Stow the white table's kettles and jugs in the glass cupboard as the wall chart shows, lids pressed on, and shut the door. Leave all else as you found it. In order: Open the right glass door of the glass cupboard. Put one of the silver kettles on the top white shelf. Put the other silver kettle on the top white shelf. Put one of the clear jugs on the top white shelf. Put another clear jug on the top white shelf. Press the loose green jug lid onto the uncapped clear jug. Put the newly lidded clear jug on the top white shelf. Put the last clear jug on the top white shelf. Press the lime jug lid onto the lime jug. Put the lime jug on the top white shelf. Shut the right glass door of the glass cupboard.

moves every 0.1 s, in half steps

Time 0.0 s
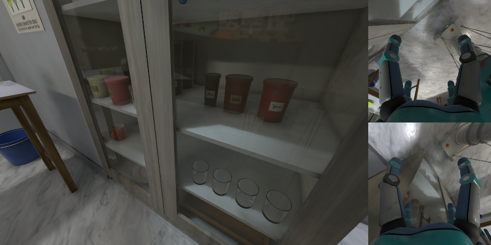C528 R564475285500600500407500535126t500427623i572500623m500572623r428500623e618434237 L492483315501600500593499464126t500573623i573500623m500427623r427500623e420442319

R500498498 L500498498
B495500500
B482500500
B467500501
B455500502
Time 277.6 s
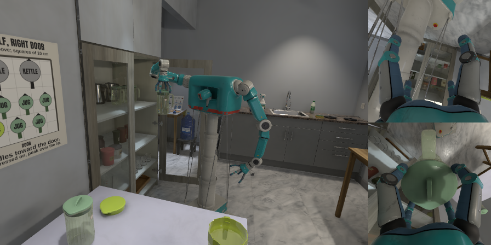C514 R457535666499600500475499403103t500440624i559500624m500556624r443500624e433498733 L613696628435570529541565436126t500573623i573500623m500427623r427500623e654586620

R457498599502490500500i478498500m502479500r519498500
R457496599502492500500i479498500m502479500r519498500
R459496600502492500500i479498500m502479500r519498500
R456496601500490500500i479498500m502479500r519498500
R456496601500490500500i479498500m502479500r519498500
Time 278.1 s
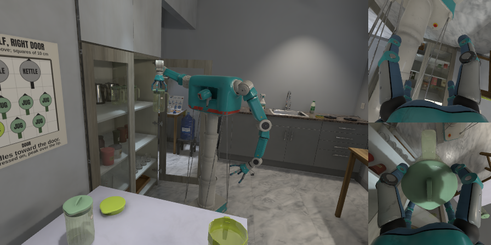C514 R446535693500600500483500401103t500440624i559500623m500556624r443500624e448492765 L613696628435570529541565436126t500573623i573500623m500427623r427500623e654586620

R457496599502492500500i479498501m502479500r519498500
R460496594502492500500i479498501m502479500r519498500e585466563
R462496586500492500500i478498500m502479500r519498500
R469496569500494500500i478498500m502479500r519498500
R480496549502496500500i478498500m502479500r519498500
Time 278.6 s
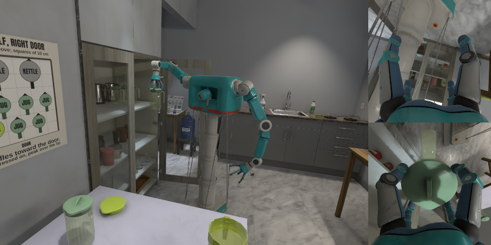C514 R435535716500600499490499400103t500440624i559500623m500556624r443500624e470483781 L613696628434570529541565436126t500573623i573500623m500427623r427500623e654586620

R489496524i478498500m502479500r519498500
Ri478498500m502479500r519498500
Ri478498500m503479500r519498500
Rt501511501i478498500m503479500r519498500
Ri478498500m503479500r519498500
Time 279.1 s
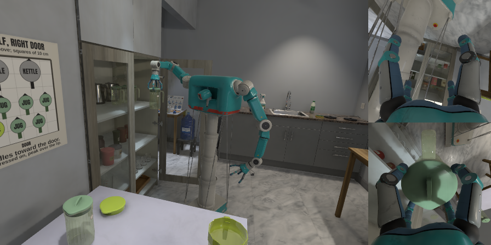C514 R434535720500600500491500400103t500440624i559500623m500556624r443500624e472483782 L613696628435570529541565436126t500573623i573500623m500427623r427500623e654586620

Ri478498500m503479500r519498500
Ri478498500m503479500r519498500 B500500499
Ri478498500m503479500r519498500 B501500499
Ri478498500m503479500r519498500 B502500497
Ri478498500m503479500r519498500 B502500496
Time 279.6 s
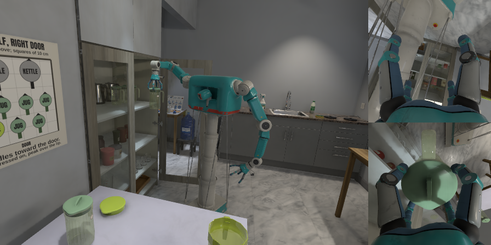C514 R434535719499600500491500400103t500440624i559500623m500556624r443500624e471483782 L613696628434570529541565436126t500573623i573500623m500427623r427500623e654586620

Ri478498500m503479500r519498500 B503500493
Ri478498500m503479500r519498500 B504500491
Ri478498500m503479500r519498500 B504500491
Ri478498500m503480500r519498500 B504499491
Ri478498500m503480500r519498500 B505499490
